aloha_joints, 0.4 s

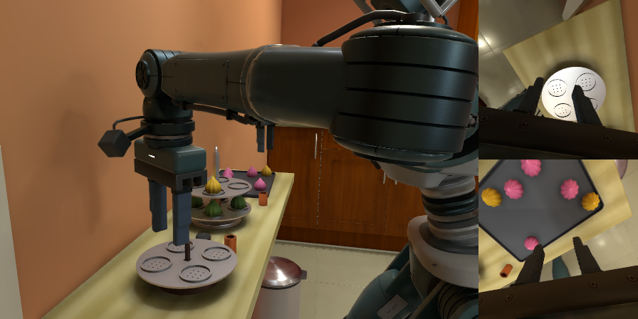R joints 104 73 -99 114 -84 92 -120, 395 -334 980, -1 1 -100, -32 -95 -1, 46. L joints 107 75 -102 112 -85 91 -87, 401 356 985, 2 -1 -100, 83 -56 2, 46. Torso joints 378. Base. Camera 188 800 1188, 24 -95 -21, -97 -25 1
[1.866, 1.307, -1.782, 1.962, -1.478, 1.592, -1.516, 0.42, 1.807, 1.267, -1.728, 1.993, -1.464, 1.607, -2.089, 0.42, 0.378, 0.000, 0.000, 0.000]

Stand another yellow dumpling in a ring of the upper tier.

[1.866, 1.307, -1.782, 1.962, -1.478, 1.592, -1.516, 0.42, 1.720, 1.378, -1.744, 1.845, -1.545, 1.543, -2.401, 0.42, 0.378, 0.000, 0.000, 0.000]
